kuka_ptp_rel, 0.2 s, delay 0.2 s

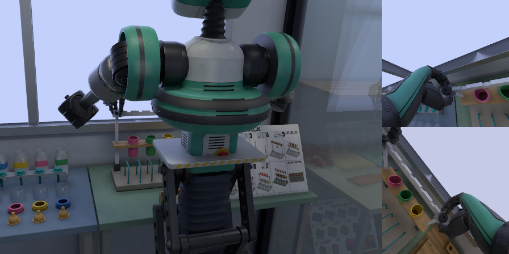R joints 51 35 -51 91 45 -68 21, 571 -127 291, 0 -1 -100, 93 36 0, 30, tips 15 25 124, 24 69 125, 6 70 125, -10 40 65, -21 39 59. L joints 44 29 -43 93 18 -88 57, 570 173 288, 0 -1 -100, -94 -35 1, 29, tips 15 -25 124, 24 -69 126, 7 -69 126, -10 -40 65, -21 -39 59. Torso joints 440. Base. Camera -944 391 724, 89 -33 -31, -32 -94 6

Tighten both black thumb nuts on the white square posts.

R: PTP_REL {A1 0.97, A2 0.35, A3 -1.39, A4 0.03, A5 0.21, A6 0.32, A7 1.15}
R: GRIP(5.1)
R: SET_thumb({thumb_x 2.4, thumb_y 25.9, thumb_z -10.8})
R: SET_index({index_x -1.7, index_y -14.3, index_z -4.8})
R: SET_middle({middle_x -1.0, middle_y -13.8, middle_z -4.9})
R: SET_ring({ring_x 0.1, ring_y 0.0, ring_z -3.2})
R: SET_little({little_x 0.6, little_y -0.1, little_z -3.1})
L: PTP_REL {A1 -0.05, A2 0.15, A3 0.11, A4 0.04, A5 0.13, A6 0.09, A7 -0.08}
L: GRIP(7.5)
L: SET_thumb({thumb_x 1.1, thumb_y -12.1, thumb_z -3.7})
L: SET_index({index_x -0.8, index_y 4.4, index_z -1.7})
L: SET_middle({middle_x -0.9, middle_y 3.7, middle_z -2.0})
L: SET_ring({ring_x 0.0, ring_y 0.1, ring_z -2.1})
L: SET_little({little_x -0.2, little_y -1.0, little_z -2.1})
